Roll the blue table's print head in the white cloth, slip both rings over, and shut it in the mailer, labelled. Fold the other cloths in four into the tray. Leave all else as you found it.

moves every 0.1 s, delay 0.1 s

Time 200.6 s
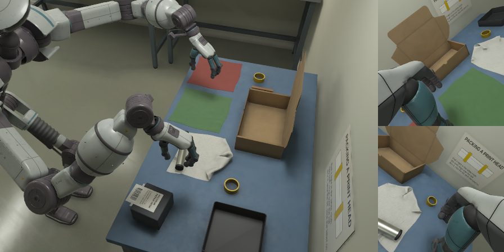C548 R490729416494600500598506482050t521523653i530593654m505593655e382740388 L517732545501600500415501553086t522495653i530389655m506388655e421705642

hold
hold
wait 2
R499501500
hold
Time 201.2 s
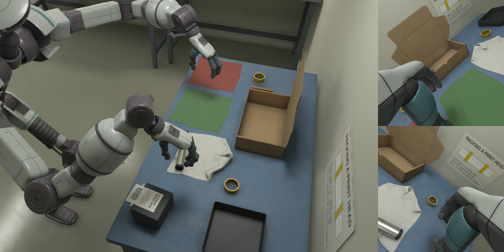C548 R490729416493600500598507483050t521523653i530593654m505593655e382740388 L517732545501600500415501553086t522495653i530389655m506388655e421705642

hold
hold
L498501494t500498500i500502500m500502500
L496503486500499500500t500495500i500506500m500506500
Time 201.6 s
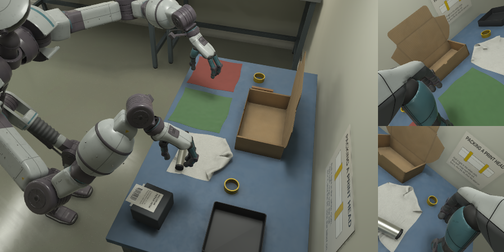C548 R490729416493600500598507483050t521523653i530593654m505593655e382740388 L517732544501600500415501552086t522495653i530389655m506388655e422705642

R500500500 L493505474500497500500t500491500i500509500m500509500
L490507465500495500500t500490500i500505500m500510500
L488508457500495500500t499496500i500505500m500505500
L487509455500494500500t499497500i500504500m500504500e517505476
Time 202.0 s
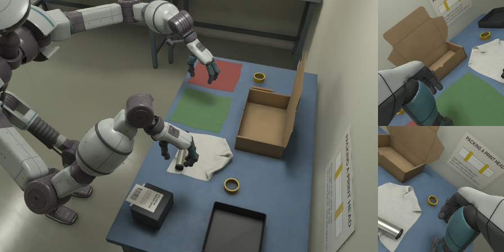C548 R489729416493600500598507483050t521523653i530593654m505593655e382740388 L513734532501600500412501548067t522486653i530397655m506399655e426708636

L487509454500494500500t500498500i500503500m500501500e518503474
L486509454500494500500t501489499i500507500m500504499
L487508454500495500500t500499500i500501500m500501500
L487508454500495500500t500501500
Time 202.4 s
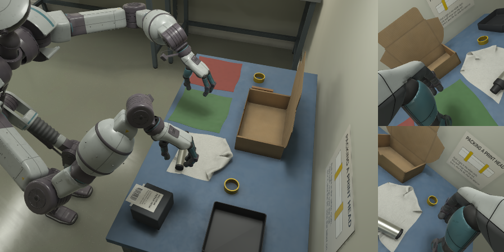C548 R490729416493600500598507483050t521523653i530593654m505593655e382740388 L508738513500600500409501540056t522479653i530403655m506402654e433710624

L487509454500494500500e517505467
L486509454500494500500
L487509454500494500500
L487510455500494500500
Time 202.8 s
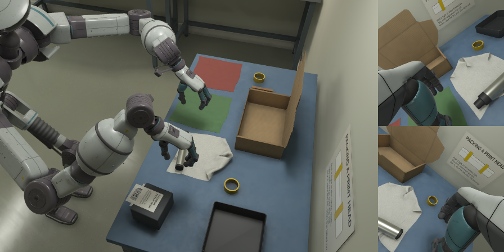C548 R489729416493600500598507483050t521523653i530593654m505593655e382740388 L503741495500600500405500533061t521483653i530401655m506401655e440712610

L488512455500494500500e514506461
L488514456500494500500e512506460
L489517456500494500500e511507459
L489518456500494500500
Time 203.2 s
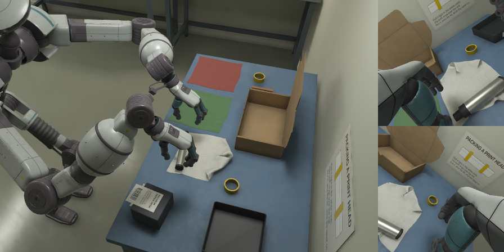C548 R490729416493600500598507483050t521523653i530593654m505593655e382740388 L498746477500600499403500524062t521483653i530401655m506401655e445715594

L490519459500494500500
L491516462500495499500
L493512471500496499500
L494508480500497500500
